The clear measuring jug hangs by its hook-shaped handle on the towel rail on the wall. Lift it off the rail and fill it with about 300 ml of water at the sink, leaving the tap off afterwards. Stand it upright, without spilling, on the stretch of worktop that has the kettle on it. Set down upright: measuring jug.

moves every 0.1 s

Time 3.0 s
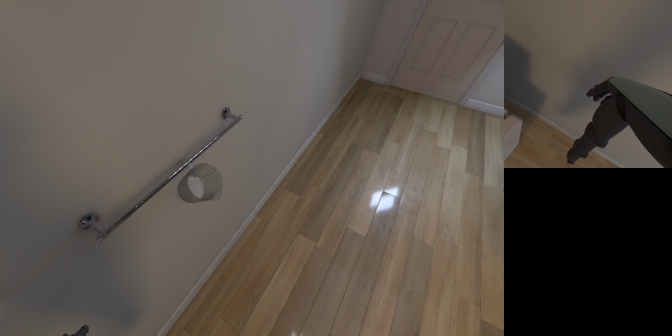C548 R432630246500600500416500555096t515488623i526605624m505606625r484606622l460602603e503645219 E444548

hold
R499500504500501501500t500503501i500497501m500496500r500496500l501497501
R498500510499504503500t500507501i499493501m500493500r501493500l501495503
R498500518499507505500t500510501i499490501m500490500r501490500l502493503
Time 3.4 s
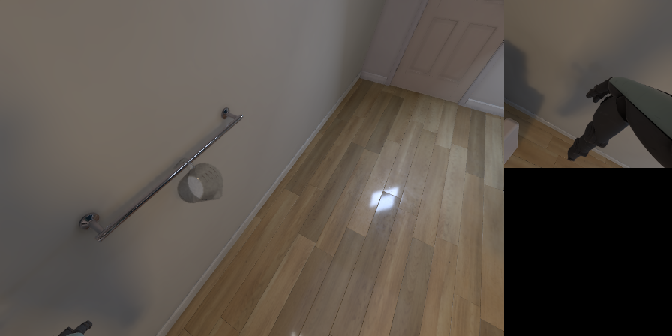C549 R431630249497600499419498558092t515493624i525600626m505601625r484601622l461598605e503645220 E444548

R497500525499509506500t500511500i499490500m500489500r501490500l501494503
R497500531498511508500t500510500i499490500m500489500r501490500l501495502
R497499536498513510500t500510500i499490500m500489500r501490500l501494502
R498499539498514511500t500511500i499490500m500489500r501489500l502492502
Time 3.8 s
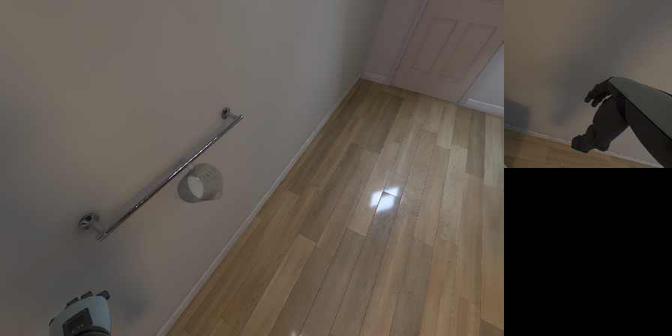C549 R429630264484599498431490572066t515506624i524586626m505587625r486588622l463590608e505645224 E444548

R499499540498514512500t500506500i499491500m500495500r501494500l502491501
R502500541498513512500t500504500i500496500m500495500r500495500l502493501
R504499541497513512500t500504500i500497500m500496500r500496500l501494500
R505499541497513512500t500511499i500496499
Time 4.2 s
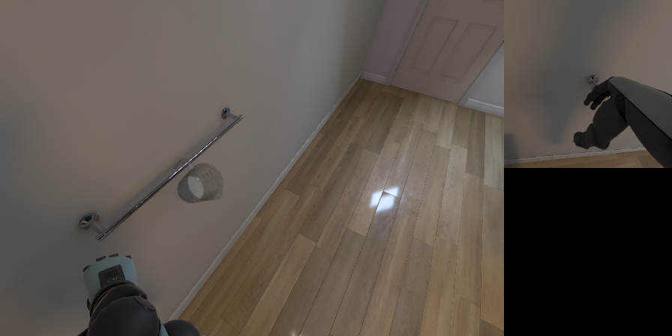C548 R429630282466594498450483585052t515513624i523580626m505580625r486580622l465581609e510646228 E444548

R507498541498513512500t499500500i500499500m500499500r500499500l500499500
R510499541498513513500t500501500i500499500m500499500
R511498542498513513500t500497500i500501500
R513498541498512513500l500499500e512500511
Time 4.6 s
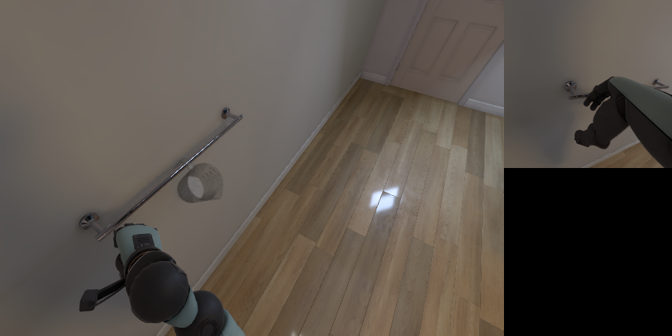C549 R432629300448586503471479593049t515515624i523579625m505579625r486580622l465581609e514646232 E444548

R516497542498512514500
R519498541498511514500
R519499539498511514500m500501500
R521498539498511514500
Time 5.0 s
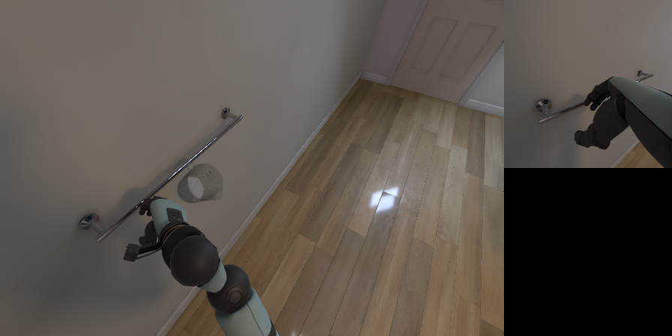C548 R439628318432573510492479597050t515514624i523579625m505579625r486580622l465580609e520646236 E444548

R523499538498510514500
R525499538498510515500
R525499536498510515500
R527500535498509515500
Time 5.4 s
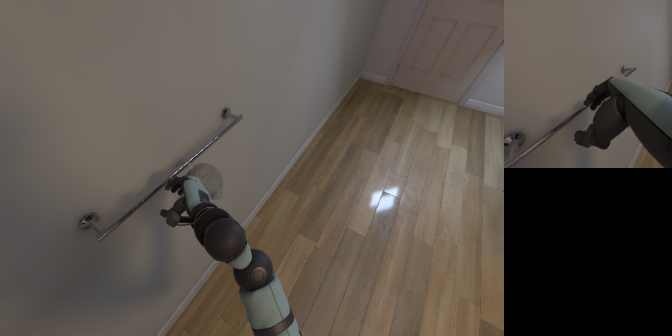C549 R449627335420557519511483598050t515514624i523579625m505580625r486580622l465580609e525646239 E444548

R529500535499509515500
R531501533499509516500
R531503531499509516500
R533504531499509516500
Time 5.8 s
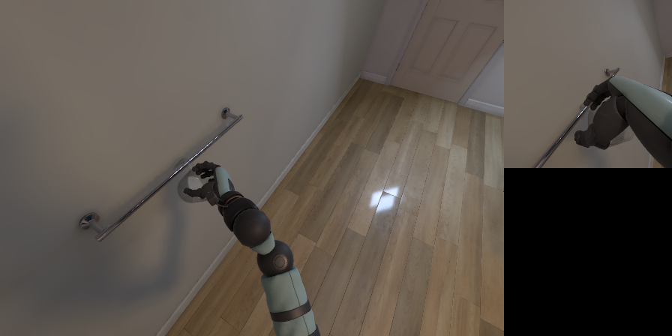C548 R463627351412536529527489596050t515514624i523579625m505580625r486580622l465580609e530646240 E444548

R533505530499508516500
R534508530499508516500
R533512529500508516500
R527517526501507514500
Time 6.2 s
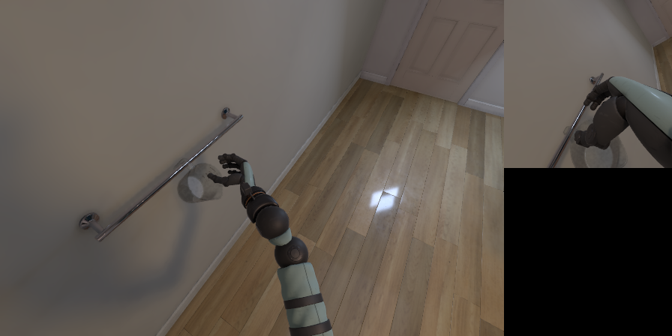C548 R477630364409514540540498592050t515514624i523579625m505580625r486580622l465580609e535646242 E444548

R517522522501506510500
R507521516500504506500
R499517509500503503500
R497510504
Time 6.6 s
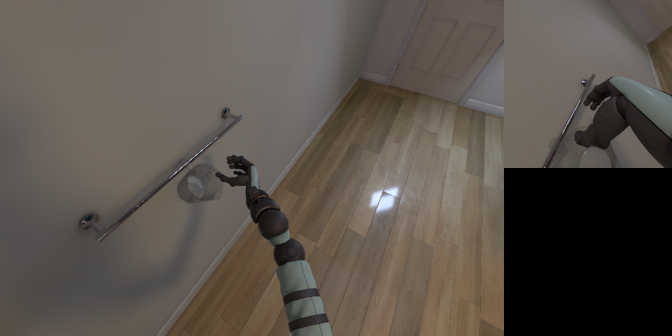C548 R480638371411507544545501589050t515514624i523579625m505580625r486580622l465580609e535645244 E444548

hold
hold
R499500500
Rl500499500
R498503502t500504500i500496500m500496500r500496500l501496500
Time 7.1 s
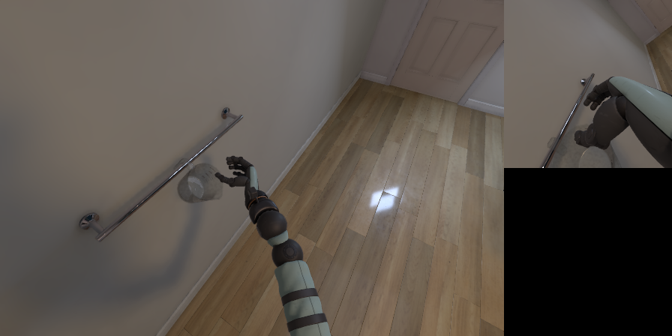C548 R480638371411507545545501589050t515514624i523579625m505580625r486580622l465580609e534645244 E444548

R494508505500500499500t500505500i500495500m500495500r500495500l501495500
R489515508m500495500r500495500l501495500
R486519511501500499500t500504500i500496500m500496500r500496500
R486521512t500504500i500498500m500499500r500497500
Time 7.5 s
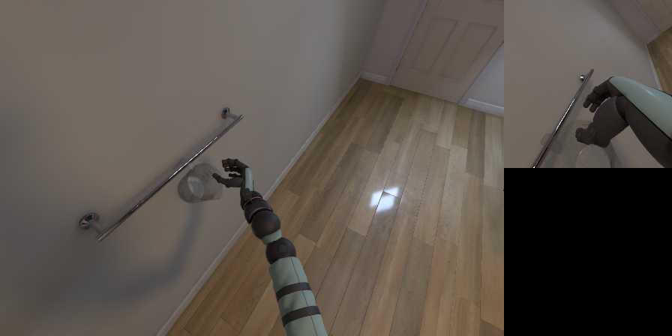C549 R475645374411508545545500589040t515519624i523574625m505574625r487575622l466574609e532643248 E444548

R486520512500501499500t501516497i499492499m500496499
R488518510500501499500t500501500i500499500m500499500
R490514507t500506499i500496499m500497499
R493510505500500499500t499493502i500503501m500501501
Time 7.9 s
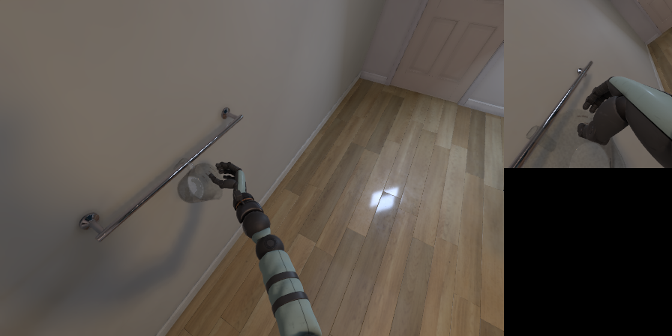C548 R470652378411508545545499589030t515526623i523570625m505572625r487573622l466574609e528638254 E444548

R494509504m500501500
R496506503
hold
Ri500501500
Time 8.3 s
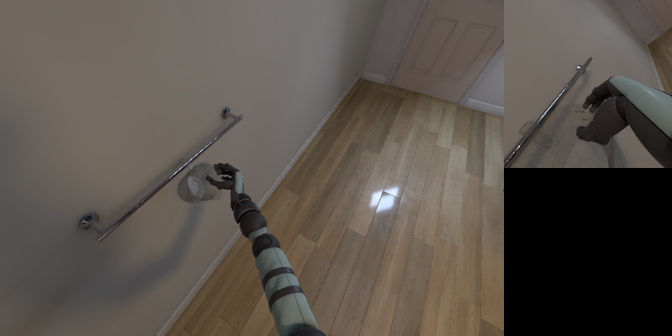C549 R468655380411509545545499589035t515522625i523572626m505573625r487573622l466574609e527637256 E444548

hold
Rt500502500i500498500r500499500
Rt500506500i499494500m500497501r500496500l501496500
Rt500507500i499494500m500496501r500495500l501495500
Rt500506500i499493500m500495500r500495500l501495500
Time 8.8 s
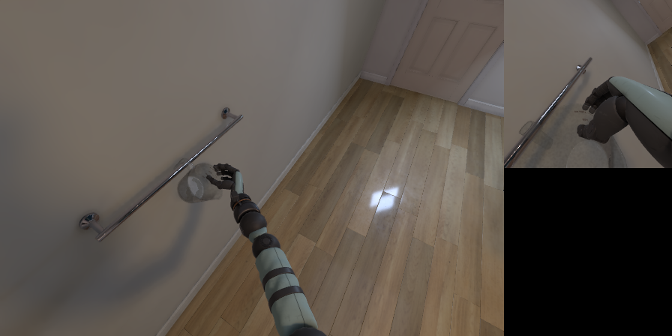C548 R468655380411509545545499589027t515526625i522567626m505570626r487569622l467570609e527637256 E444548

Rt500506500i499493500m500494500r500495500l501495500
Rt500505500i499493500m500494500r500495500l501495500
Rt500505500i499493500m500494500r500495500l501495500
Rt500505499i499493499m500494499r500495500l501495500
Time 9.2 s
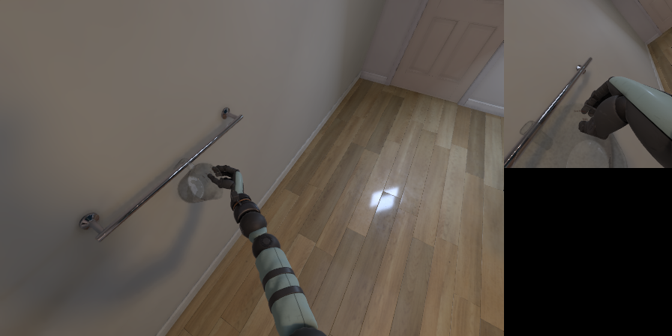C548 R468655380411509545545499589013t515533625i521559626m505563626r488563622l468564609e527637256 E444548

Rt500506499i499493499m500494499r500495500l501495500
Rt500505500i499493500m500495500r500495500l501495500
Ri500499500m500495500r500494500l501495500
Rt500504500m500495500r500494500l501495500
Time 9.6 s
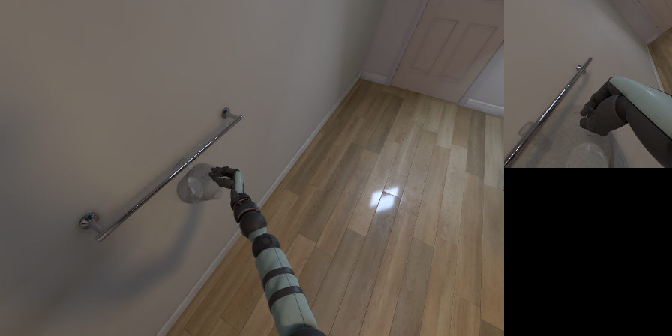C548 R468655380411509545545499589002t515538625i521554626m505556625r488557622l470558609e527637256 E444548

Rt500505500m500495500r501494500l501495500
Rt500502499i500496499m500501500r500495500l501495500
Rt501512495i499490497m500498498r500495500l501494500
Rt503521490i499485494m500495496
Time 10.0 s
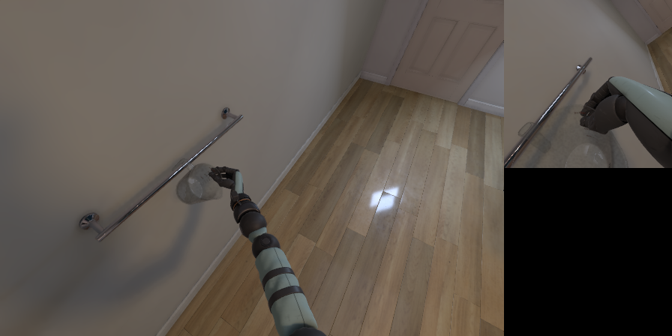C548 R468655380411509545545499589000t515540624i521554626m505554625r489550622l471552610e527637256 E444548

Rt502516494i499490496m500497498
Rt502517493i499488495m500497499r500496498
Rt502518493
hold
hold
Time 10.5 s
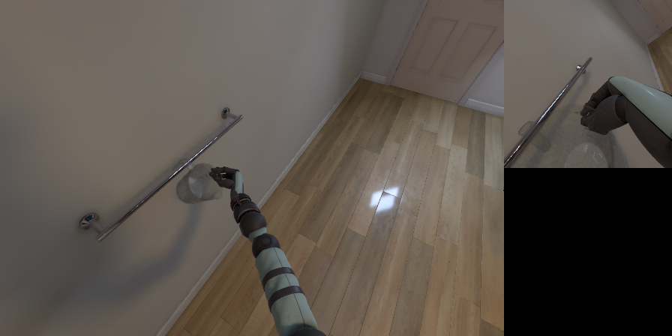C548 R468655380411509545545499589000t515541624i521553626m505553625r489549622l472549609e527637256 E444548

R504494498
R508488495499500499500
R511483492499500498500
R513479491499500498500
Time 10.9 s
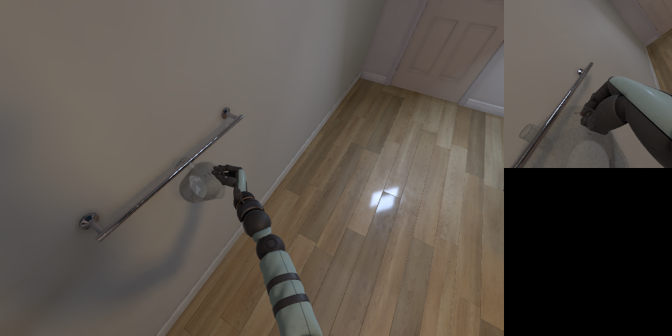C549 R472649377412511545546499589000t514541624i521553626m505554625r489550622l472549609e529640252 E444548

R515475490498500498500t503521491i499487495m500496498r500495498
R516472490498500497500t504524489i499485494m500495498
R516470489498499497500t504526487i499484493m500494497r500494497
R516468489498499497500
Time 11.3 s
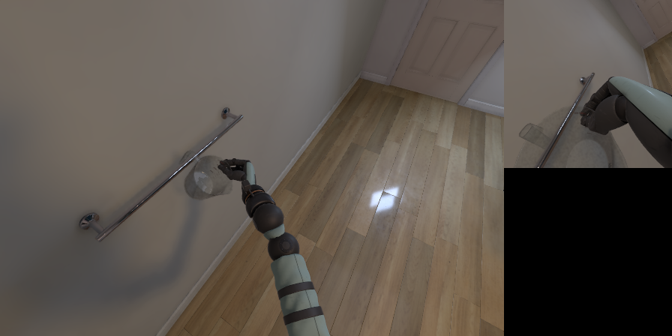C548 R479637372412517545545500589000t514541624i521553626m505553624r489549622l472549609e533643247 E444548

R516467490498500497500
R517468489498500497500
R522474483498499497500
R525482475
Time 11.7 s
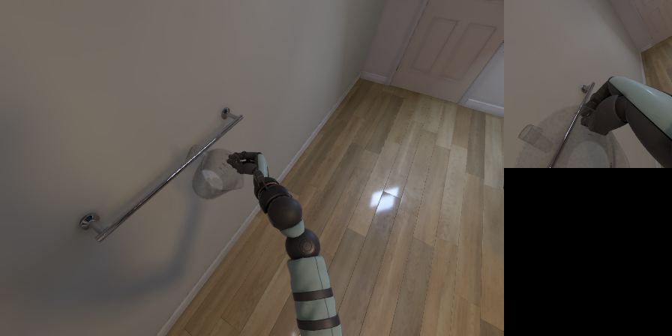C548 R488624366413523544545500589000t514541624i521552626m505553624r489549622l472549609e537645245 E444548

R511491465499497498500
R491498458498495497500
R480501455498494497500
R477503454498493497500
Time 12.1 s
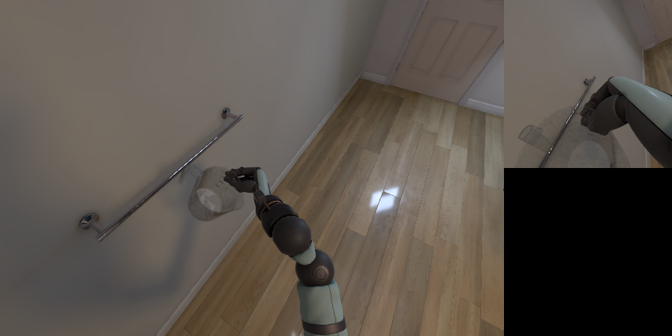C549 R484624347412528538539501592000t514541624i521552626m505553624r489549622l472549609e539649235 E444548

R478503455498494497500
R477503456498494497500
R477504456498493496500
R477503456498493496500t505526488m500495498
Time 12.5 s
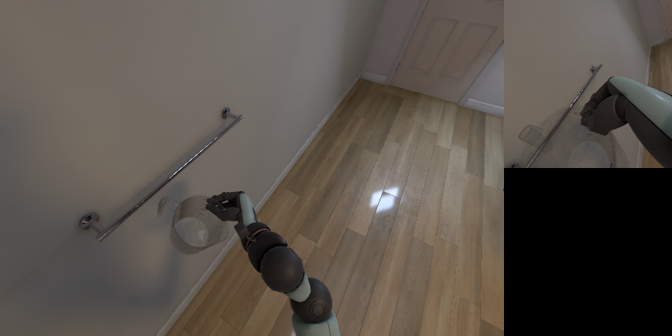C548 R475625326411534528531501595000t514541624i521552626m505553624r489549622l472549609e538653224 E444548

R477503456498494497500
R477503456498494497500
R477503455498494496500
R477503455498494496500
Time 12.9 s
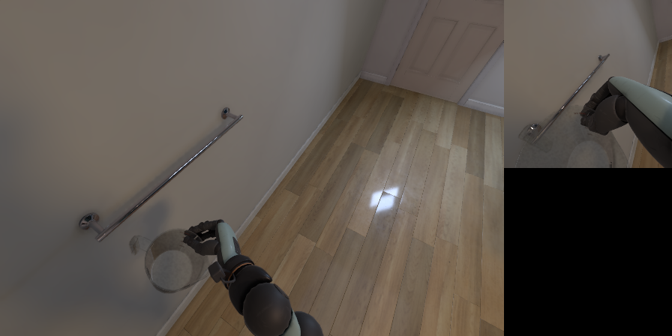C548 R465627306411541520523502597000t514541624i521552626m505553624r489549622l472549609e539655213 E444548

R478503456498494497500
R478503458498494497500
R480503463498494497500
R483502469499495498500
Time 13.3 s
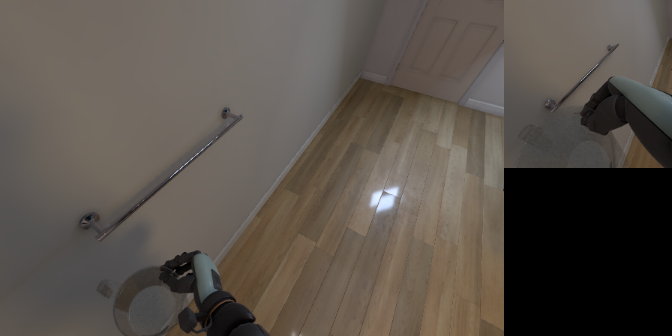C549 R456628288412545511514504599000t514541624i521552626m505553624r489549622l472549609e541656205 E444548

R488502478499497498500
R492502484
R496500493499499500500
hold
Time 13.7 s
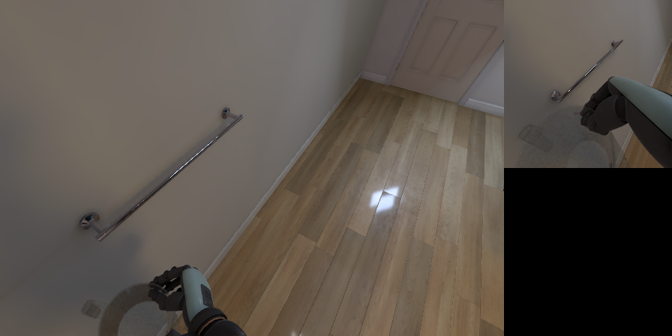C549 R454629282412547508512505599000t514541624i521552626m505553625r489549622l472549609e542656202 E444548

R500499501500500500500
hold
hold
E501500
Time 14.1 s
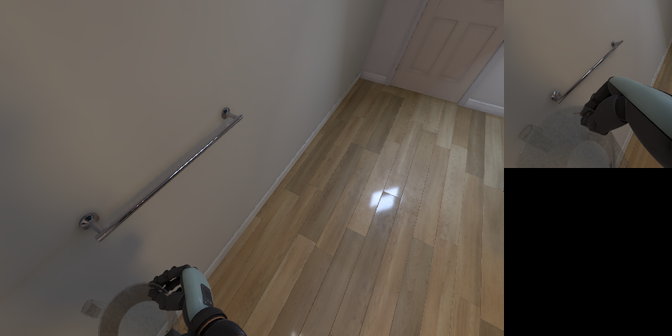C548 R453629282412547508512504599000t514541624i521552626m505553625r489549622l472549609e542656202 E444548

E508499
E523498
E543496
E564494
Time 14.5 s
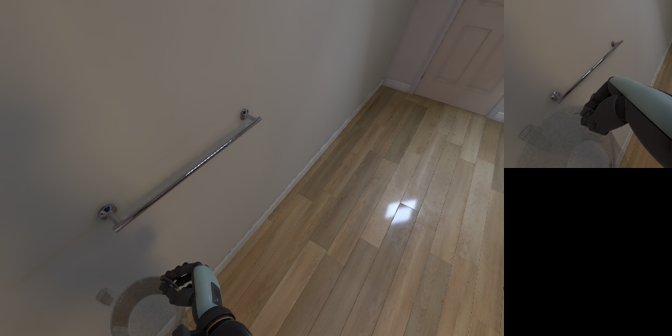C548 R460629288414547519523504597000t514541624i521552626m505553625r489549622l472549609e539656198 E450547

E585493
E604491
E623489
Rt506526488 E639488
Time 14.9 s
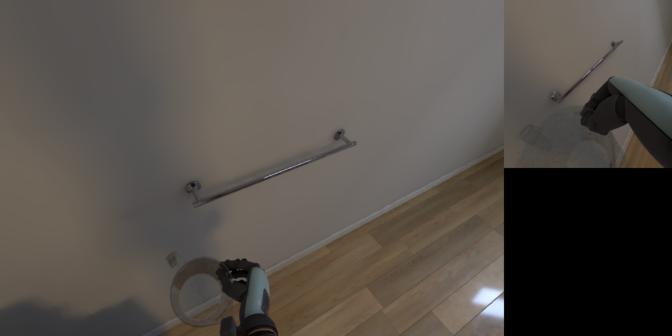C546 R491630299431547555565504576000t515541624i521552626m505553625r489549622l472549609e521657184 E477545

E653487
E665486
E674485
E680484
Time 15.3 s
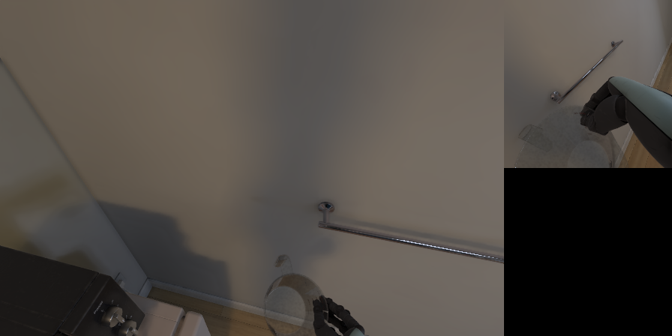C542 R541632287486547587599504514000t515541624i521552626m505553624r489549622l472549609e486658182 E519541

E684483
E684483
E682484
E677485
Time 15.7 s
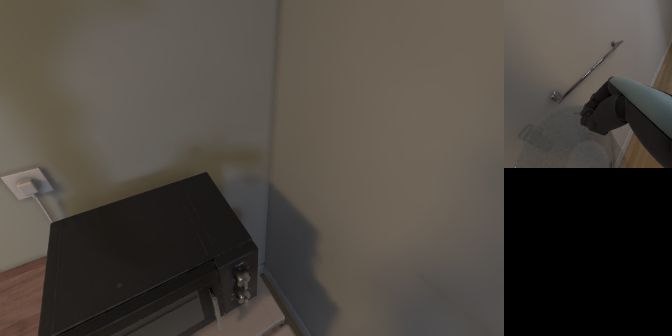C538 R572633239554547570578504437000t515541624i521552626m505553624r489549622l472549609e457660206 E566537

E668485
E657486
E644487
E629489
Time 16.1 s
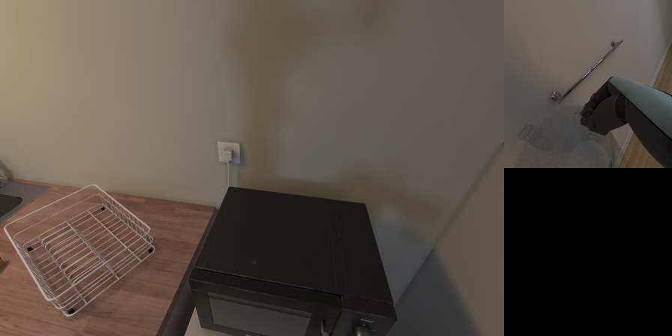C534 R564635191586547520520504402000t515541624i521552626m505553624r489549622l472549609e454661239 E605534

E611490
E592492
E571494
E549496
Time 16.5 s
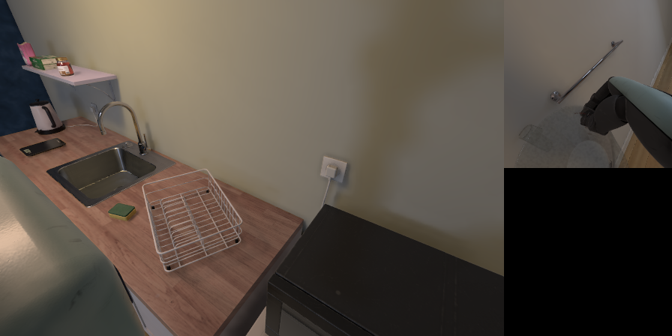C532 R545635169587547485481504402000t515541624i521552626m505553624r489549622l472549609e463662256 E628532

hold
hold
hold
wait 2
Rr500493496
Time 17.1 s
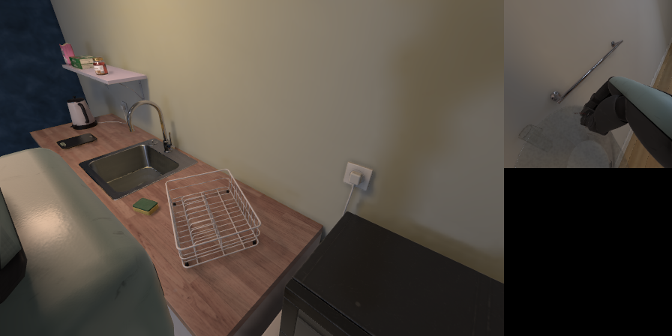C532 R541636166586547479474504403000t515541624i521552626m505553624r489549622l472549609e465662258 E632532

hold
E498501
Rm500496498r500495497 E486504
E464510
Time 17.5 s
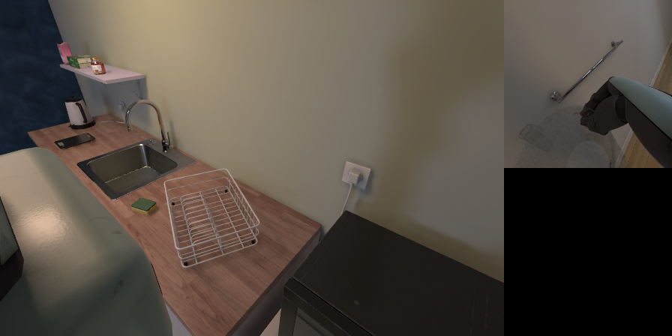C532 R542635167586547481476504403000t515541624i521552626m505553624r489549621l472549609e464662258 E631532

E436518
E407526
E381533
E360539
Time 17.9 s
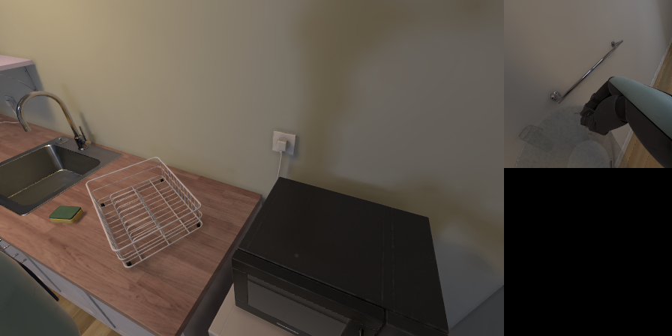C538 R560633185587547512511504401000t515541624i521552626m505553624r489549621l472549609e456660243 E610537

E345544
E336546
E334547
E340545
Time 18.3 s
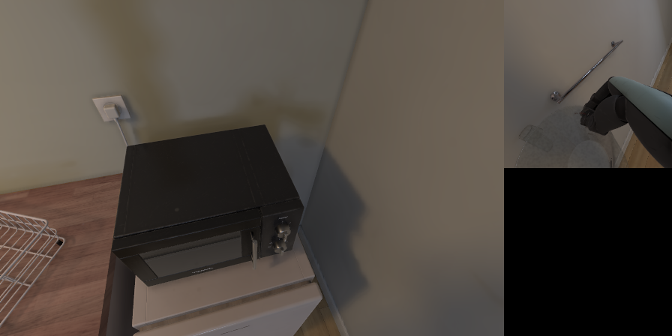C549 R573629235559547566573504432000t515541624i521552626m505553624r489549621l472549609e456656212 E570549

E352542
E370536
E393530
E421522
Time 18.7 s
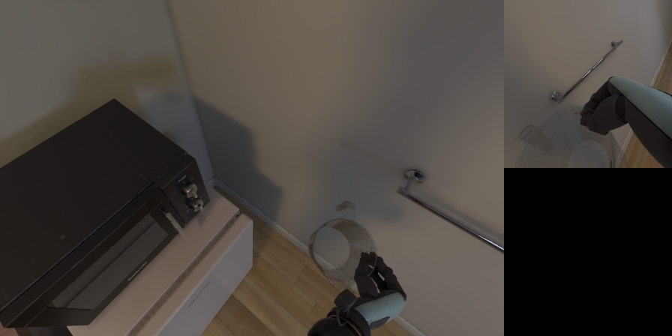C559 R557625277511547588599504485000t515541624i521552626m505553624r489549621l472549609e474652191 E536558

E452514
hold
hold
hold
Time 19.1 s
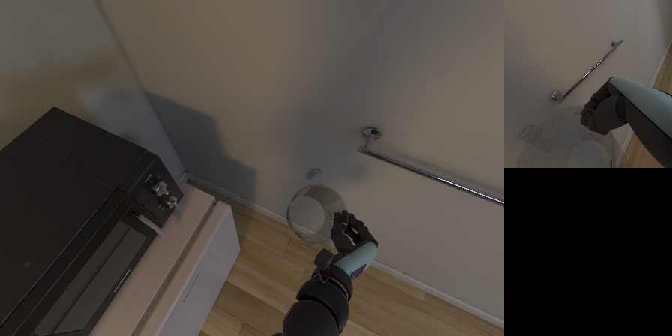C562 R548624286497547588600504501000t515541624i521552626m505553624r489549621l472549609e481651188 E526561

hold
hold
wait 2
B495498505
B484495514
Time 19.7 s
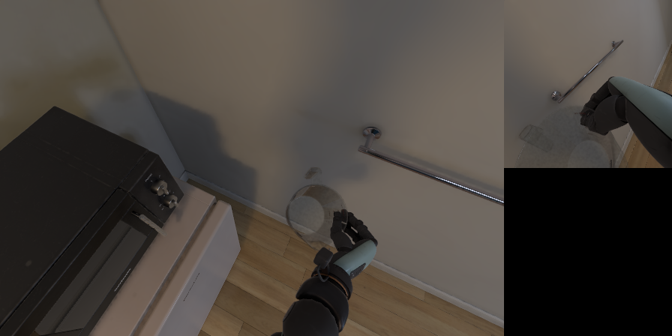C562 R548624287496547588600504502000t515541624i521552626m505553624r489549621l472549609e481651189 E526561

B470490526
B458486536
B450483543
Rt505525489r500495498 B445480548
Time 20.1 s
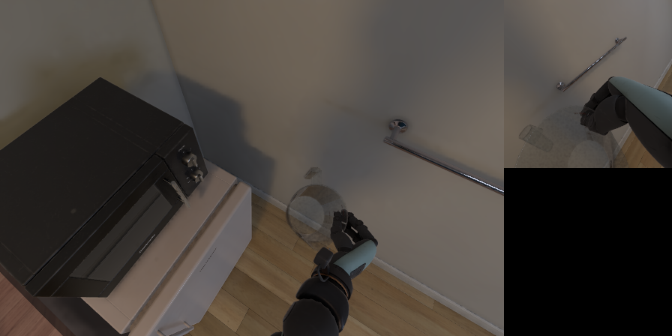C562 R548624286496547588600504502000t515541624i521552626m505553624r489549621l472549609e481651191 E526561

B444479550
B446480548
B452483544
B460486536
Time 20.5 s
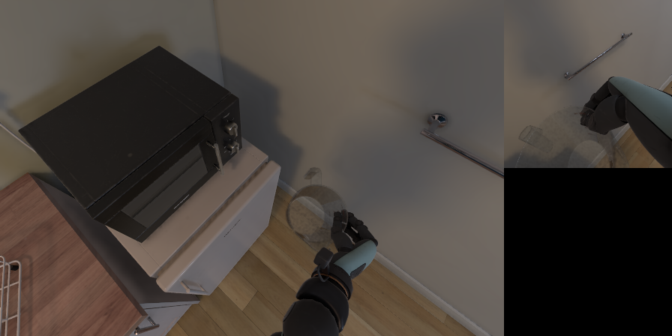C562 R548624286497547588600504502000t515541624i521552626m505553625r489550622l472549609e481651190 E526561

B470490526
B483494515
B493498507
B490501509
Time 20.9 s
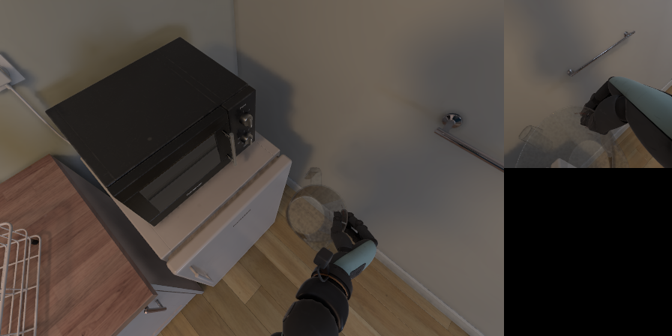C562 R548624286496547588600504502000t515541624i521552626m505553625r489550622l472549609e481651188 E526561

B477502519
B463502530
B452501539
B444501545
